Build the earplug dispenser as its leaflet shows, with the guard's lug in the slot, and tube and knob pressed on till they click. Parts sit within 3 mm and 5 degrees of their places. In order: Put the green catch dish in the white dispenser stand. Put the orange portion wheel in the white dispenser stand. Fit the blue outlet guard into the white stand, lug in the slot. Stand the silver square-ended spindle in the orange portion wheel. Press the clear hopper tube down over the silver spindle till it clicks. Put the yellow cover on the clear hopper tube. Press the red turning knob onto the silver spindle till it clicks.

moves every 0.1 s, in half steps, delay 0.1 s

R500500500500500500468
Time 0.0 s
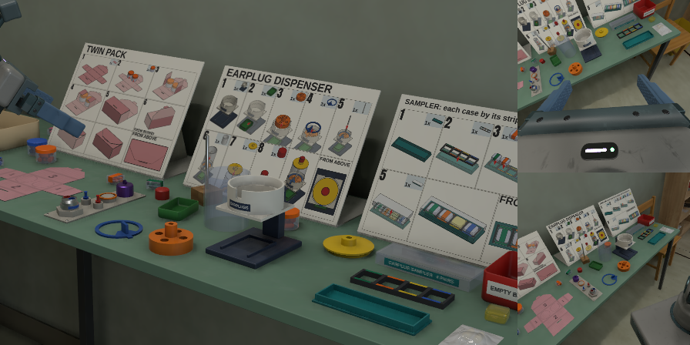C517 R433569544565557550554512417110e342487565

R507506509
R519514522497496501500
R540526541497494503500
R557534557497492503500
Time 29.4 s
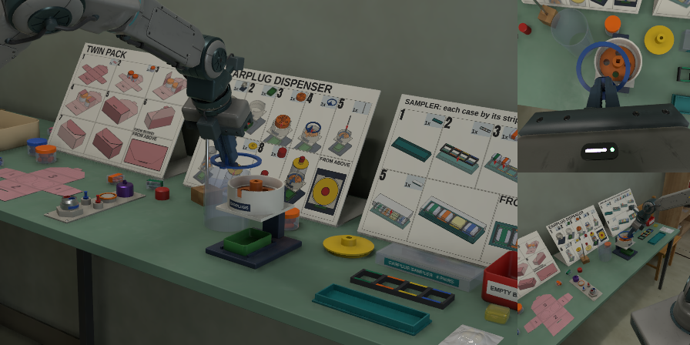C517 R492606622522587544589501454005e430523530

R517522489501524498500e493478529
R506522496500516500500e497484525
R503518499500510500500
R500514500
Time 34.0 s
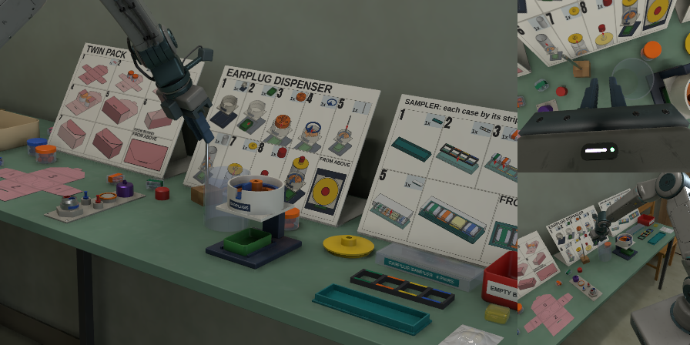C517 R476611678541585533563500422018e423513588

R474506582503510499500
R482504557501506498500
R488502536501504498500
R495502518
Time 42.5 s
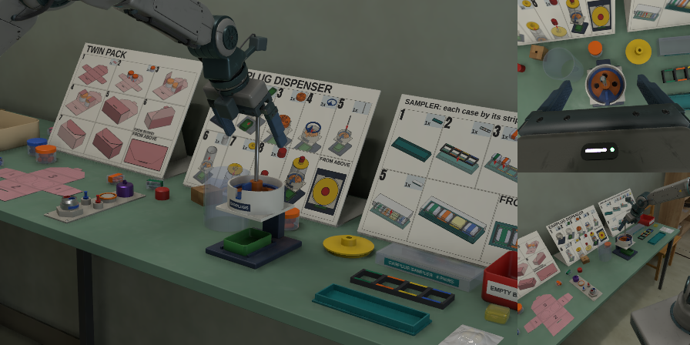C517 R501596628534584542578500437110e428516541

R436492510500506500500
R422522534499510502500
R419540548499512502500
R432550559500512500500
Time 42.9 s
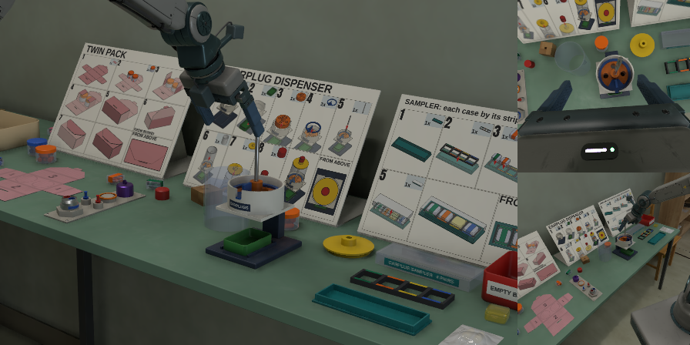C517 R490593629535584540575500434110e420507543

R449554570500510500500
R472554583499510502500
R495554590499510502500
R511552588500510500500
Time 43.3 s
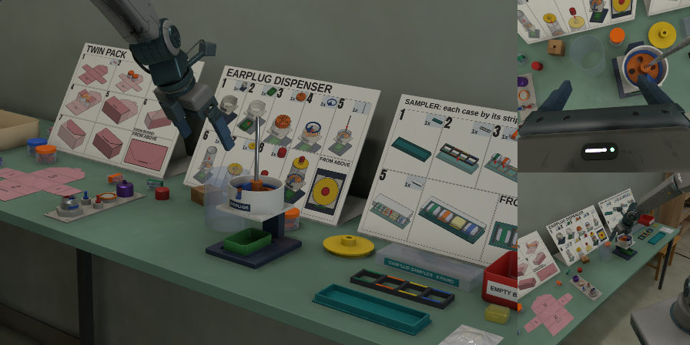C517 R479604643538585538570500429110e416503562

R516552581500510500500
R513550561498510499500
R508544533498508499500
R504528512
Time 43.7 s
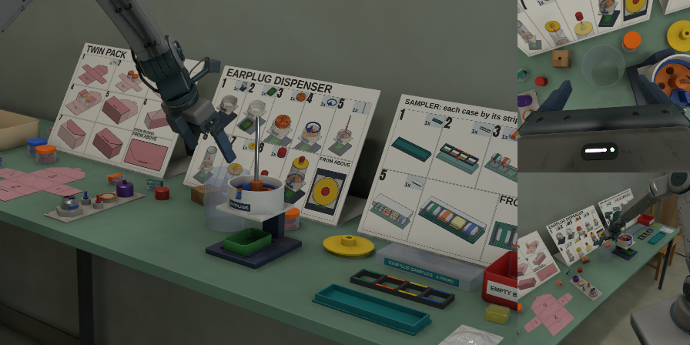C517 R481614659540585534565500424110e422509580

R504512501
hold
R500500500
hold
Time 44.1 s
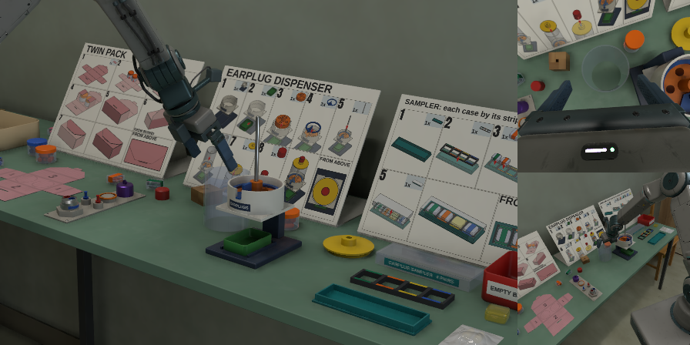C517 R482618661541585533564499423110e422511585

hold
hold
R507516505e503508514
R516532508e512520524
R523548513
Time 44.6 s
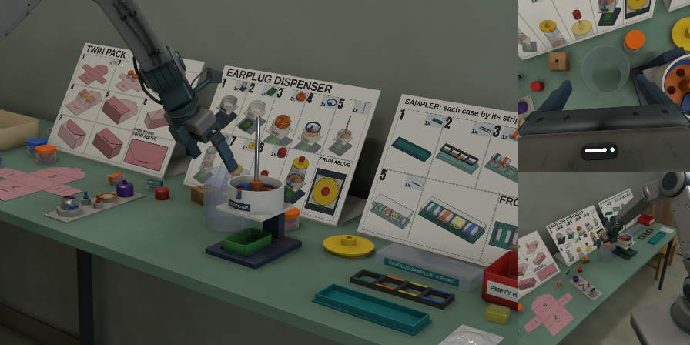C517 R483620661541585533564500423110e422511585

R527550515
R521546512
R519538512
R513530510
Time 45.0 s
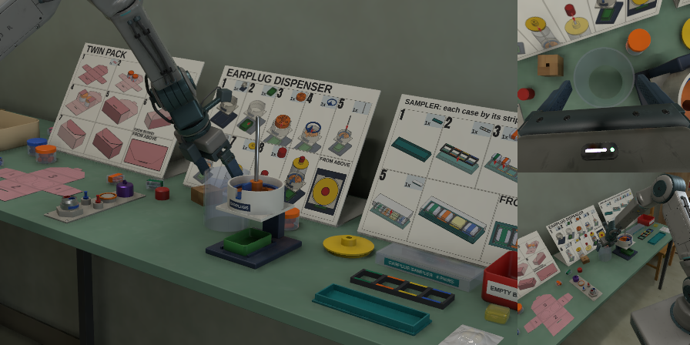C517 R487630664541585533564500423110e427518591

R512524509
R507514505
hold
hold
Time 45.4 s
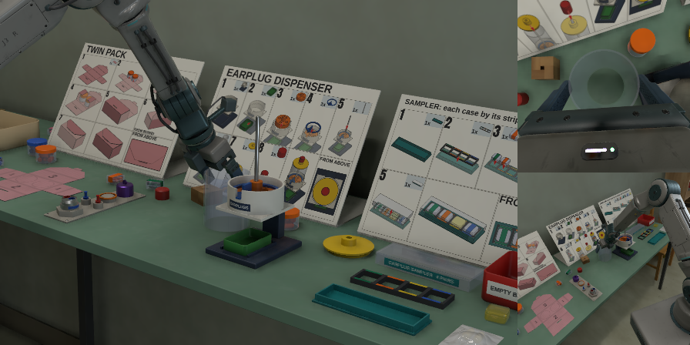C517 R489634665541585533564500423110e429522594

R500500500
hold
R500500500500502500460
R500500500500502500460
R500500500500500500460
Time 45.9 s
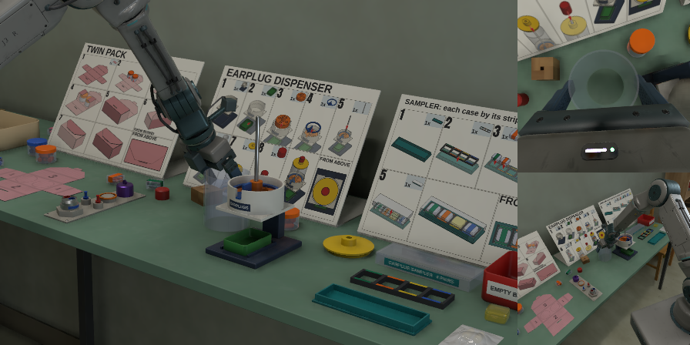C517 R489634665541585533563499422094e429522594

R500500500500500500490
R500486500502500501490
R498464499500500500490
R501434498500500500500
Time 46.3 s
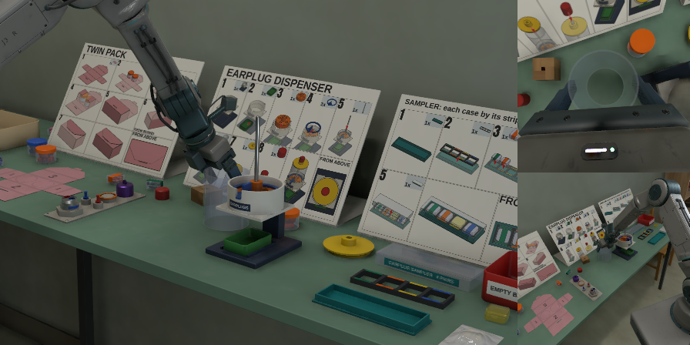C517 R489632665541585533563500423094e429522594

R501406498500502500500
R500388500
R500380500500504500500
R500380500500504500500
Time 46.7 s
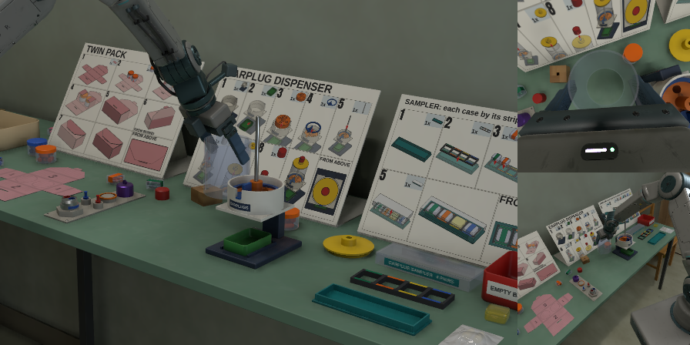C517 R489616665541585533562500422094e427516585

R500380500500506500500
R501380498
R501378496500504500500
R504382484500504500500
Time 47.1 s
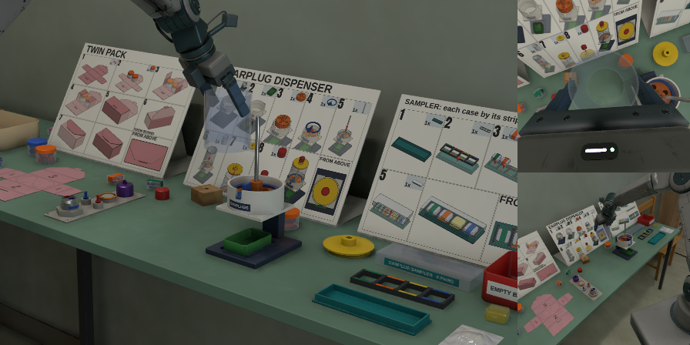C517 R489589665542585531560500420094e421508578

R508388469500506500500
R515404444500506500500
R523424419500506500500
R529448398500506500500
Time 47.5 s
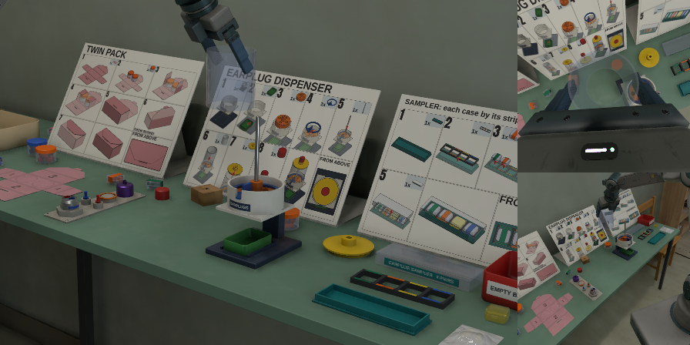C517 R491568657544585530557500418094e415503571

R531466388500506500500
R529488391500506500500
R526510401
R517538423
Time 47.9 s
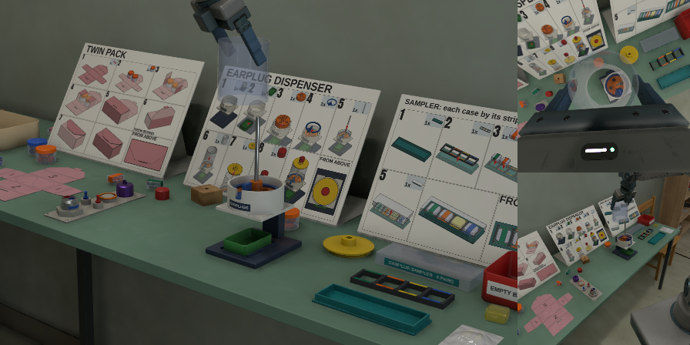C517 R497563636545585528553500415094e410498559

R507564454500502500500
R502582479
R498588495
R495586496
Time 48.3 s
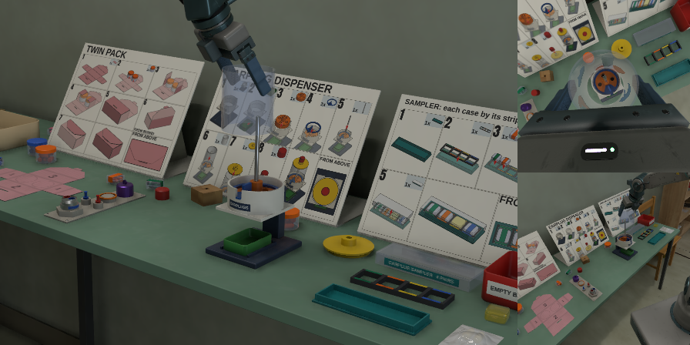C517 R499576627545585528552500415094e410499554

R494582498
R494570498
R496552499
R499530497
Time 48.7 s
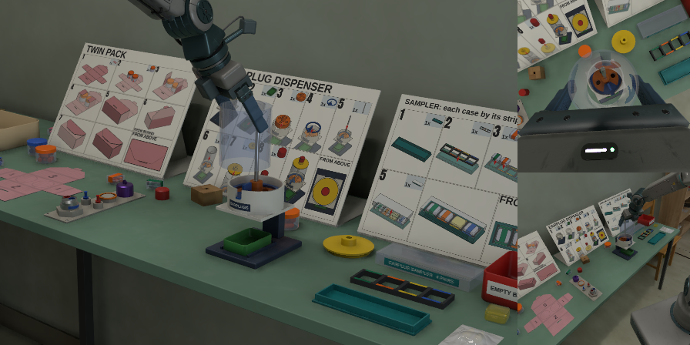C517 R498591627545585528553500415094e414501556

R499514497
R500506500
hold
R499500502
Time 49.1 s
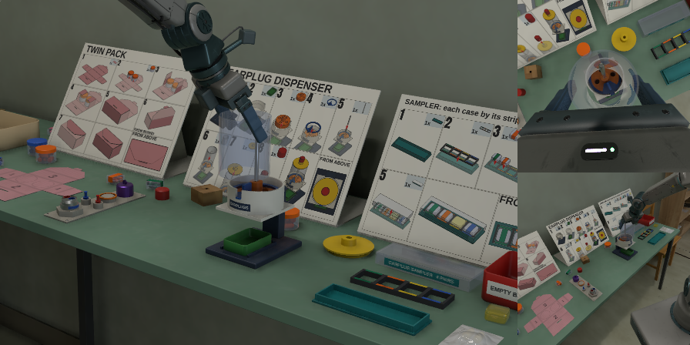C517 R498595626545585528553500415094e416502557

hold
hold
R512504507
R523510513
R528514515
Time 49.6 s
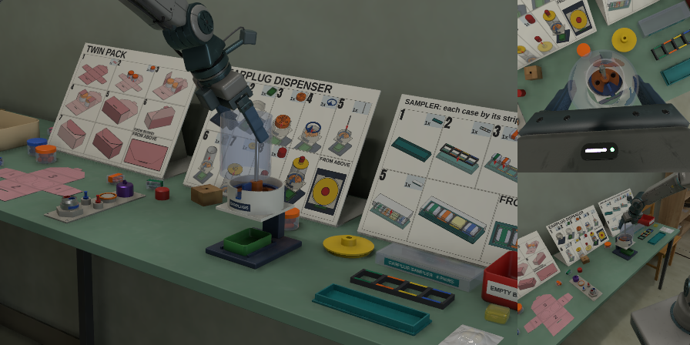C517 R499595628545585528553500415094e416503558

R525514514
R513512510
R507514505
R502514501
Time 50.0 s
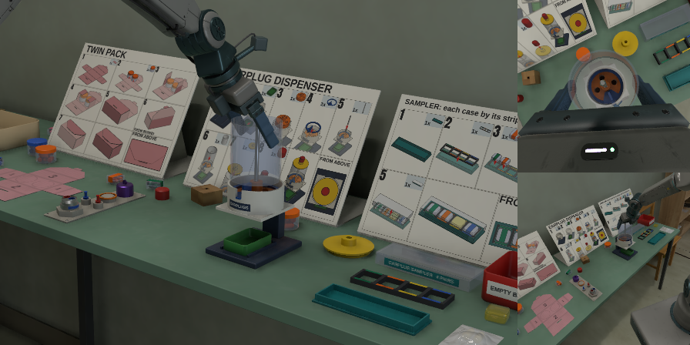C517 R503598630545585528553500415094e421506560

R500514500
R500516500
R498520499
R499520497
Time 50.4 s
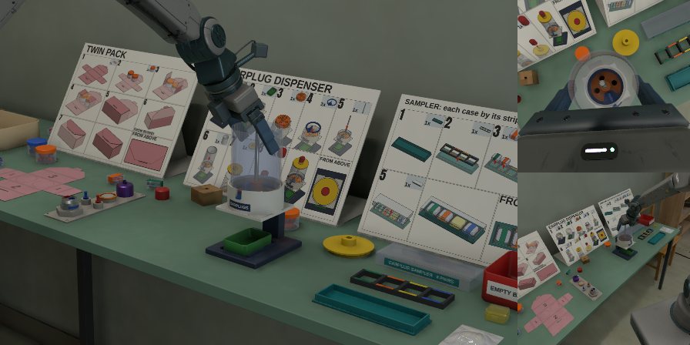C517 R503601630545585528553500415094e422507561

R500518500
R500514500
R498514499
R498514499
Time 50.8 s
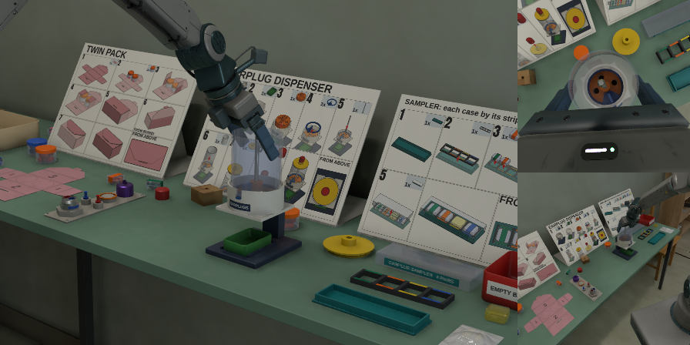C517 R504604630546585528553500415094e423508562

hold
R498510499
R498506499
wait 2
R500500500
R500496500
hold
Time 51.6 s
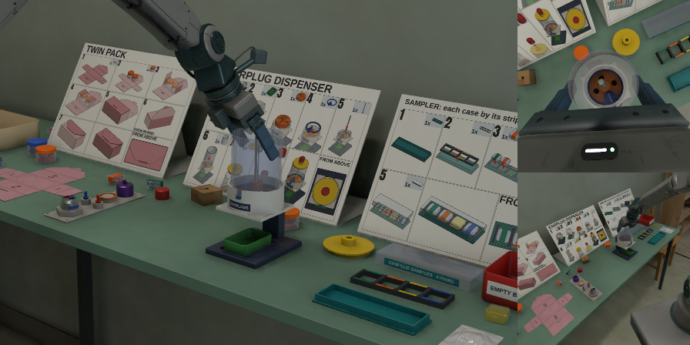C517 R504604630546584528553500415094e423508562

hold
hold
R500498500500500500516
hold
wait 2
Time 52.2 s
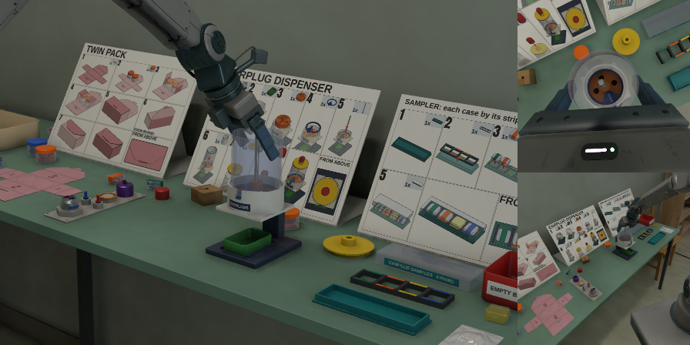C517 R504604630545585528553500415094e423508561

hold
hold
R493490497
R482472491
R472450483
